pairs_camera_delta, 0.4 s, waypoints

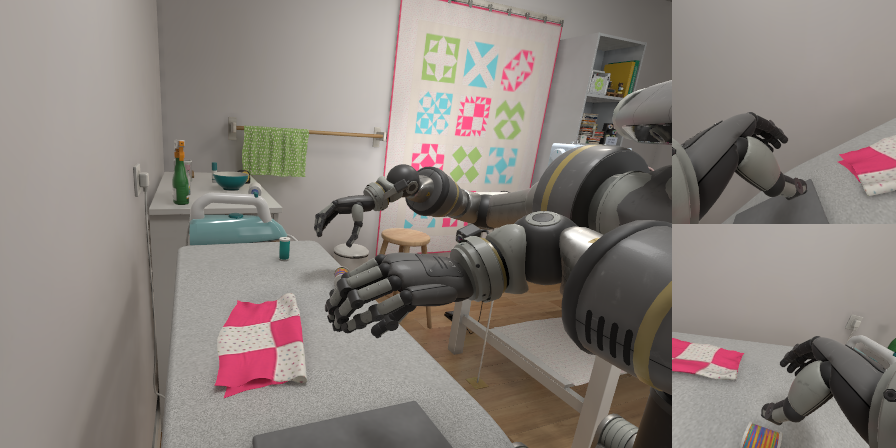R -2 26 801, -35 90 -25, -94 -35 3, 53, tips 12 7 104, 18 72 105, 3 72 105, -11 72 102, -23 75 92. L 24 98 403, -64 71 29, 74 46 49, 53, tips 13 -7 105, 17 -71 106, 3 -72 105, -11 -72 103, -23 -74 92. Camera 1212, 7 -97 -25

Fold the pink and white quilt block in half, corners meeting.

R: position x=+39 y=+11 z=+42 rotation rx=-7.6 ry=+5.8 rz=-2.3 grip=+1 thumb thumb_x=+0 thumb_y=+0 thumb_z=+1 index index_x=+0 index_y=+0 index_z=+0 middle middle_x=+0 middle_y=+0 middle_z=+0 ring ring_x=+0 ring_y=+0 ring_z=+0 little little_x=+0 little_y=+0 little_z=+0 | L: position x=+8 y=+0 z=-4 rotation rx=+0.1 ry=+0.0 rz=-0.2 grip=-1 thumb thumb_x=+0 thumb_y=+0 thumb_z=+0 index index_x=+0 index_y=+0 index_z=+0 middle middle_x=+0 middle_y=+1 middle_z=+0 ring ring_x=+0 ring_y=+0 ring_z=+0 little little_x=+0 little_y=+0 little_z=+0
